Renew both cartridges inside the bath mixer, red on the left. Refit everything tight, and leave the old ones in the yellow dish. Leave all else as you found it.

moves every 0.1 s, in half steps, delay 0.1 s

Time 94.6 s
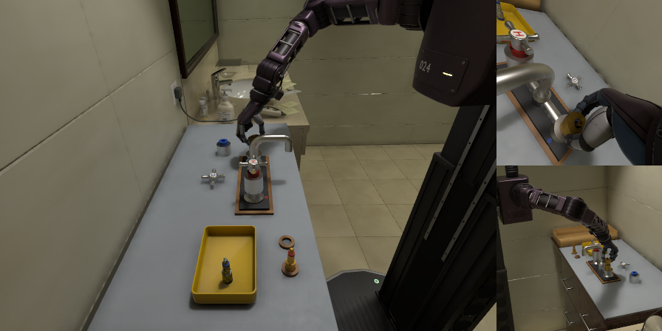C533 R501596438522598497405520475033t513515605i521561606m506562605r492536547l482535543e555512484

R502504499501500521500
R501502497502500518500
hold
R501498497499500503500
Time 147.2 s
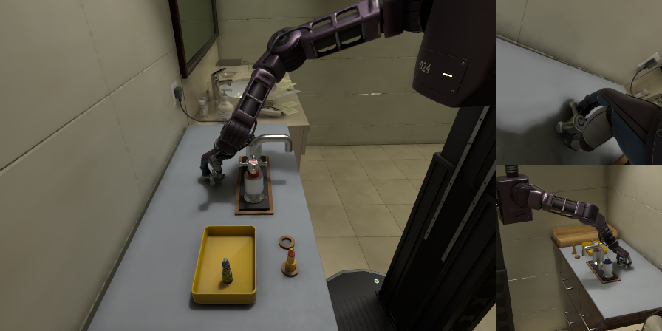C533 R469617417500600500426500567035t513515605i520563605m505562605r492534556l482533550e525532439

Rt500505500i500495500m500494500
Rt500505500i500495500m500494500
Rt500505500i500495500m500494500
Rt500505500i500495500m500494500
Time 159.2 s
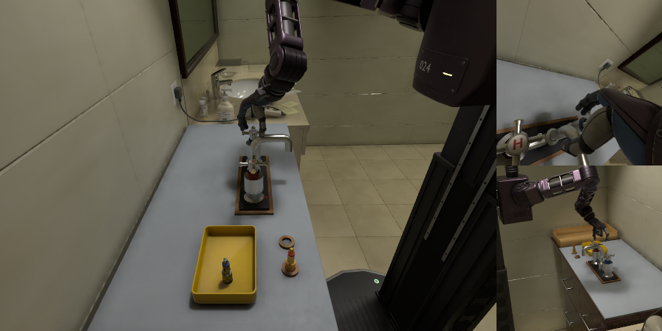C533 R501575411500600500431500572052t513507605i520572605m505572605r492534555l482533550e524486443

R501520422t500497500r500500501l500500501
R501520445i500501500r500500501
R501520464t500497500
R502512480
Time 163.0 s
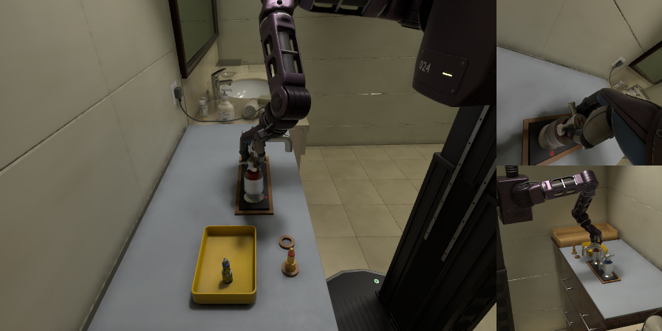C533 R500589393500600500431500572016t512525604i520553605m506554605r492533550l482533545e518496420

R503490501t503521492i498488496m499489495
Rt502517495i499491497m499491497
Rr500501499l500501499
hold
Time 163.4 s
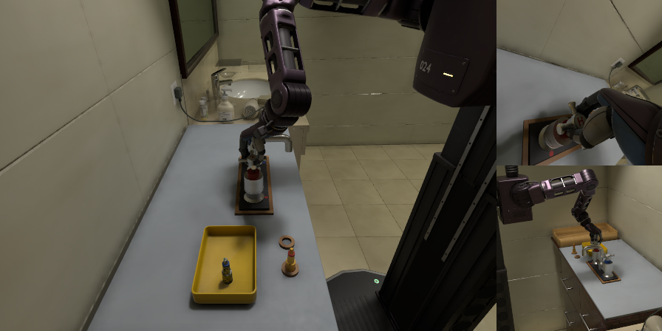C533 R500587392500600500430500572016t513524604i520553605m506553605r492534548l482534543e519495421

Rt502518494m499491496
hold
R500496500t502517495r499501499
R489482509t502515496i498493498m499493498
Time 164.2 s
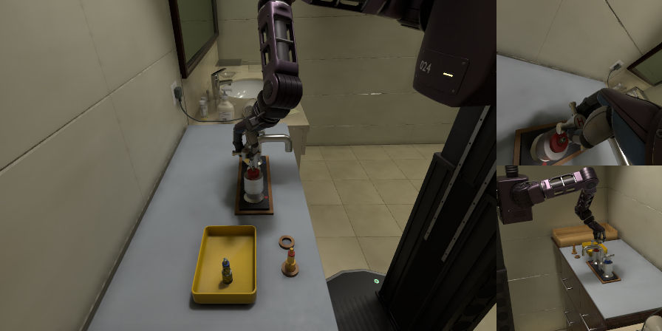C533 R495584397500600500430500572017t513523604i519553605m505553605r491536547l482535543e519492425

R436556552t502516495m500493497e499568548
R441570546498498501500e502592553
R446576545t501515495
R449578543e512602535
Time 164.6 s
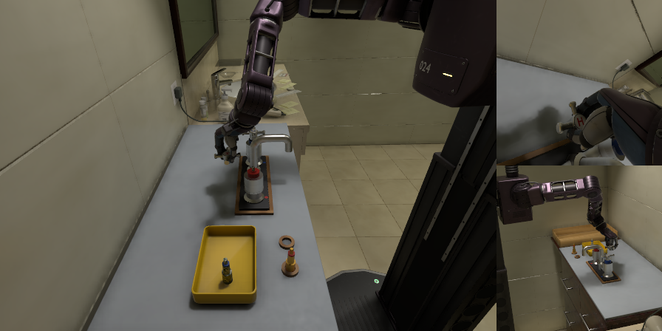C533 R482594407501600499430501572017t514524604i519553606m505553605r491536547l482535543e519503434

R452576539499500503500e517602527
R461572536e517586513
R471562525e512568497
R484548512e511554495
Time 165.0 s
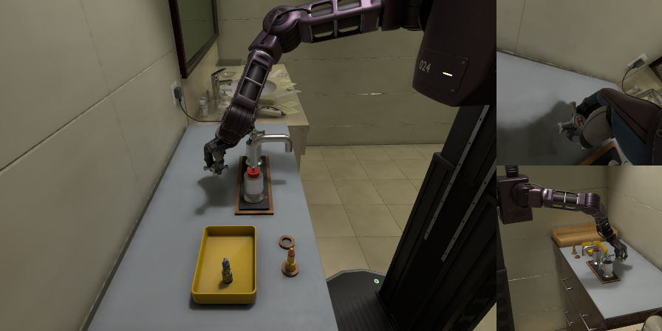C533 R472609416501600499430502572017t513524604i519553606m505553605r491536547l482535543e522521439

R493536504t501514496e507542493
R500520500
hold
hold
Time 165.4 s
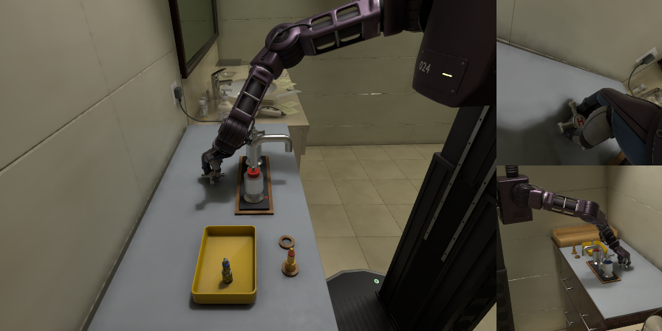C533 R469617418501600499430501572017t513524604i519553606m505553605r491536547l482535543e523529437

R501498497
hold
hold
R503498498500502500500t500507498i500496499m500497499
Rt501500500i500500501m500499500
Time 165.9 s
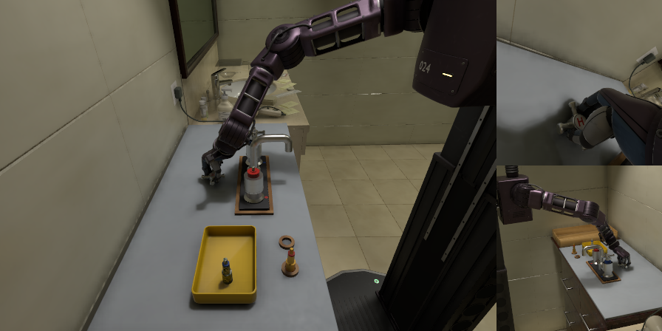C533 R469617418500600499430501572017t513523604i519553606m505553605r491536547l482535543e524529437

R502498499500502500500t500498500i500502500m500502500
R501498497500502500500t500496500i500504500m500504500
Rt500490500i500512499m500512500r500500501l500500501
R501494497500502500500t500479500i500524499m500524500r500497503l501498502
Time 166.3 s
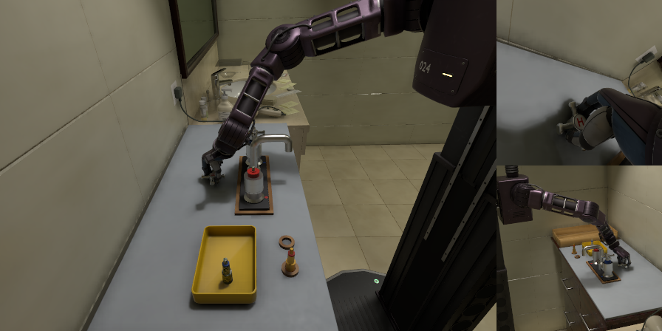C533 R469617418500600498431501573024t513520604i519556606m505556605r491536547l482535543e524530437

R503466498503502501500t500483500i500519499m500519500r500499504l500498504
R507434496t499490500r500498504l500499503
R526412481503496501500i500502500r500500505l501499503
R548406463503492501500l501500504
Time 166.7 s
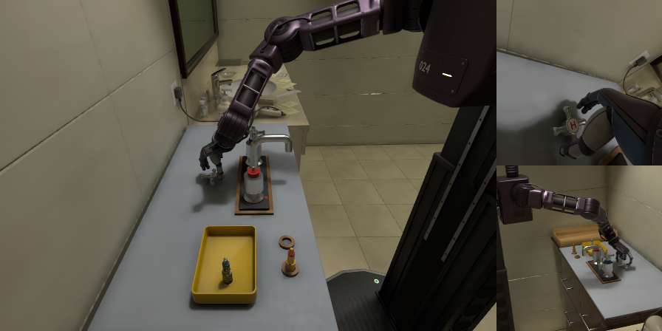C533 R470609417500600500432500573062t513502604i520577605m505576605r492534551l482533546e523525439

R566410447502488499500r500500503e495428519
R574418438500486500500l500500502e489418490
R584428434500484500500
R587440432502484499500
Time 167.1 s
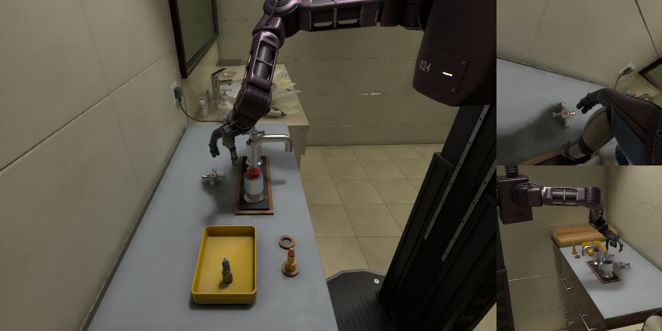C533 R480594409499600500427499568062t512502605i520577605m505577605r492534555l482533550e522511442

R591468430501484497500
R585496433501486497500e483430400
R559538454501490497500e483460397
R527564479e490514435
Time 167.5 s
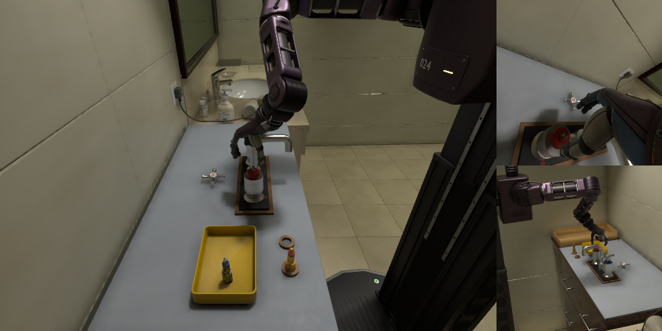C533 R497587396499600500420500560062t512502605i520577605m505577605r492534555l482533550e519501433

R508570495e495550480
R501552502e497542488
R501528502e499520494
hold
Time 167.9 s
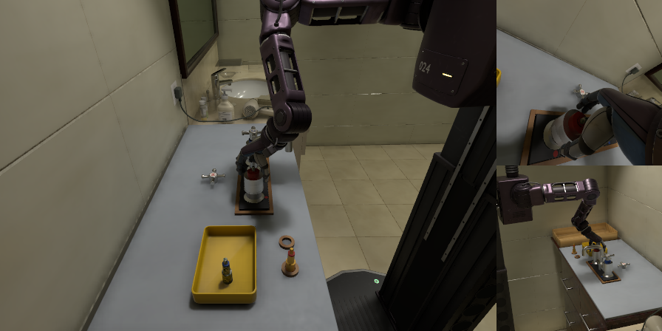C533 R500599394500600500419500559062t512502605i520577605m505577605r492534555l482533550e518505424

hold
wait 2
Rt500505500i500495500m501495500
R502498496
Rm500495500
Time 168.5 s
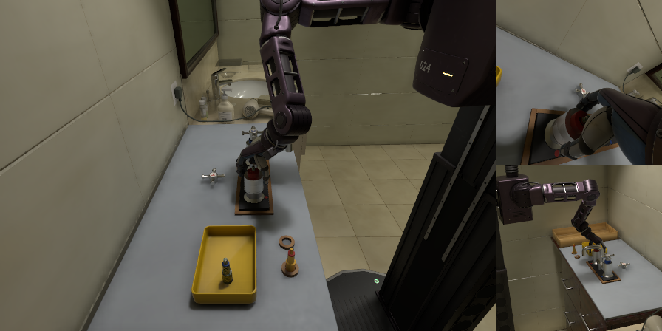C533 R500600394500600500419500558060t512503605i520576605m505576605r492534555l482533550e518506424

Rt500504500i500495500m500495500
Rt500504500m500495500
Rt500504500i500495500m500495500
Rt500504500i500495500m500495500
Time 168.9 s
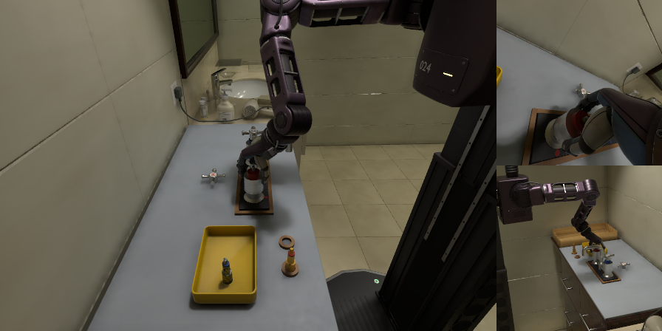C533 R500600393500600500419500559048t512508605i519569605m505569605r492534555l482533550e518506424

Rt500499500i500499500m499500500
Rt500505500i500499500m500499500
Rt501510499i500497499m500497499r500500498l500500498
Rt501514499i500495500m500494499l501500498
Rt501512499r500500497
R502496499t501512498i499493499m500492498l501500498
R503488498i499492499r500500498
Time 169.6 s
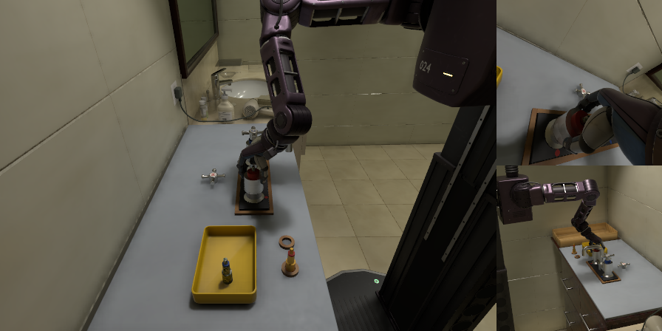C533 R500600393500600500419500558044t513511605i520568605m505567605r492534553l482533548e518506424

R503468498r500500498l500500498
R502440496t500513499i499494500r500500498l500500498
R497414495
R489396490m500494499r500500498l500501498e512416511
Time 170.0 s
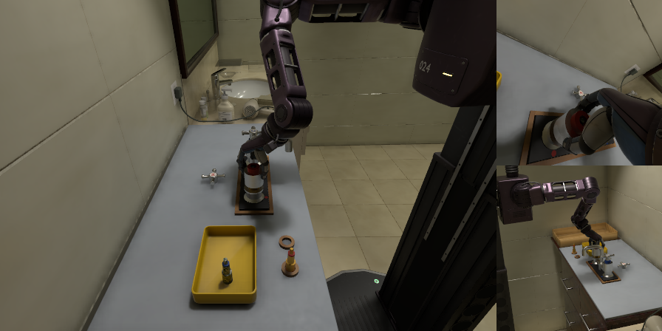C533 R500595393500600500419500558044t513510604i520567605m505566605r492534551l482533546e518502425

R469422477e510434489
R439478455e500484462
R420534444500500500500i500494499r500501499l500501499e490544445
R418570443e488584454
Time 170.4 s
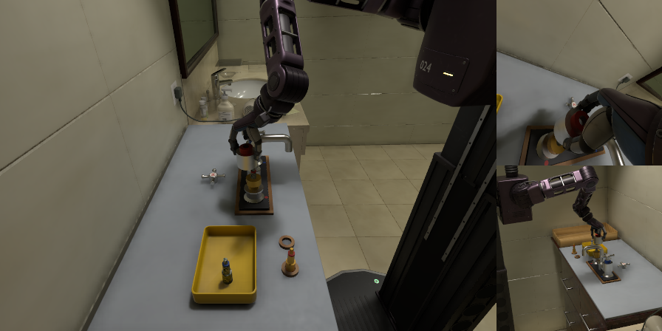C533 R494581389500600500419500559044t512510605i520567606m505567605r492534549l482534544e519491423

R424586450
R431592453
R439588458i499494499r500501499l500501499e510624463
R448584462e519626467
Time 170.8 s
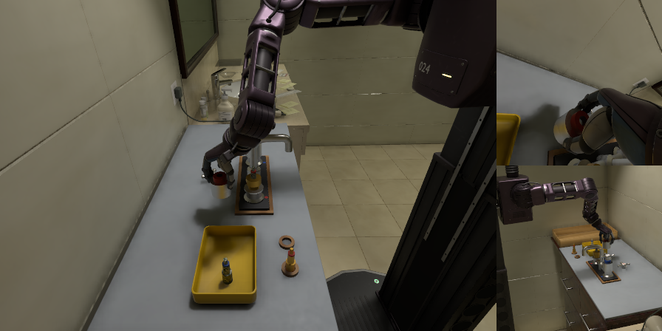C533 R478596379501600500419500559044t512510605i520567605m505567605r492535548l482534543e518508413

R465574477e523602469
R480558487e522572470
R494538494e516546488
R499520498e508524495
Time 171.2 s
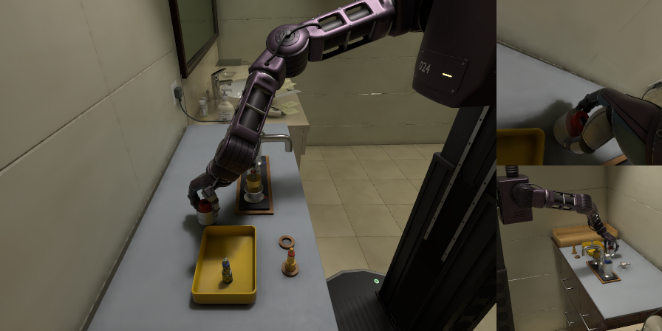C533 R470610374501600500419501559044t512510605i520567605m505567605r492535547l482535542e522528406

hold
R502500499
hold
Rt501510499i499495500m500495499
Rt500503500i500498500m500498500
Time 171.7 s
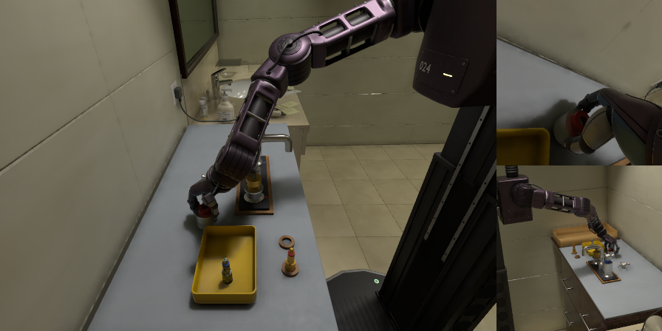C533 R470613374500600500419500558044t512510605i520567605m505567605r492535547l482535542e523531406

R502500499500502500500t500499500i500501500m500501500
Rt500497500i500503500m500503500
R503494498500502500500t500495500i500505500m500505500
R503468498500502500500t500495500i500506500m500506500r500500503l500499503
R506438501t500497500i500504500m500504500r500499503
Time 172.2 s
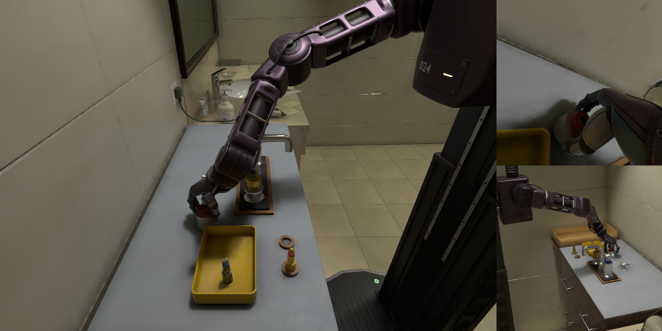C533 R470612373500600500420500559052t512506605i520571605m505571605r492535547l482535543e523531405

R524416516500498500500r500499506l501498505
R551414532500494500500t501501500l500499502
R574426548500492500500r500499504l501498503
R589440556500490500500l500499502e492418571
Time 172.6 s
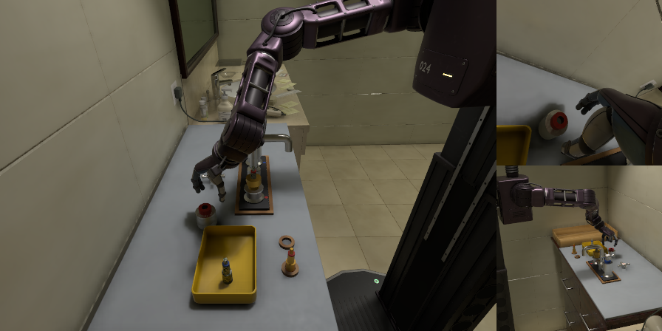C533 R476597377500600500418500558057t512505605i520574605m505574605r492534553l482533547e519519415

R595448559502490499500
R594452557r500500501l500500501e505396530
R584462552501518497500l500500501e506406494
R569474542501546497500e505426466
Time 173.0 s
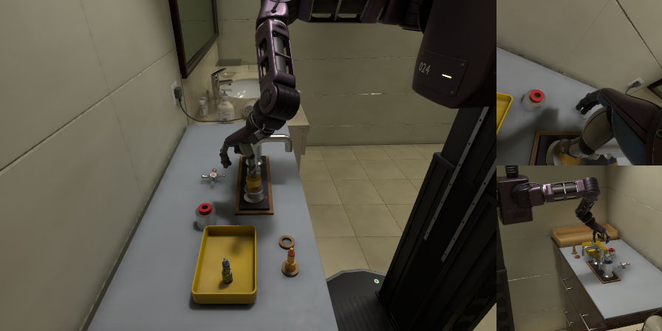C533 R493587389499600500416499554056t513505605i520574605m505574605r492534555l482532549e518503427

R541494524502576499500e500476455
R518506510502596499500e498500447
R506516501501608497500e496518441
R502518499501610497500e498522447
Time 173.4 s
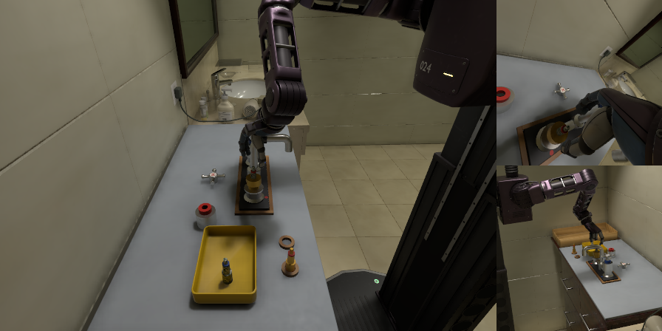C533 R500586393499600500446500584056t513505605i520574605m505574605r492534555l482532550e519495420

R501516497502612499500e498530459
R502516496500610500500e498532471
R503516498500608500500e499530479
R503516498500606500500e499528484
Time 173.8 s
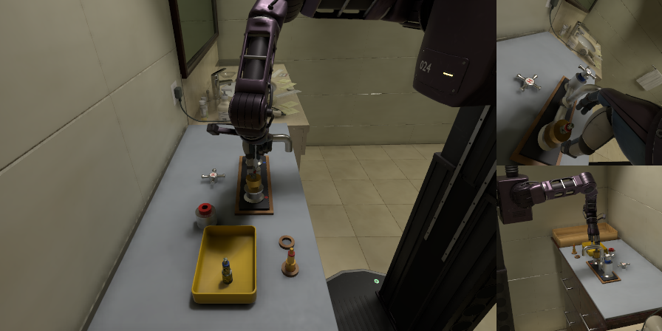C533 R500590393500600500528500596056t513505605i520574605m505574605r492534555l482532550e518500412

R502516499500608500500e501526497
R502516499500608500500e497532511
R502514499500608500500
R503516498500608500500e499544562
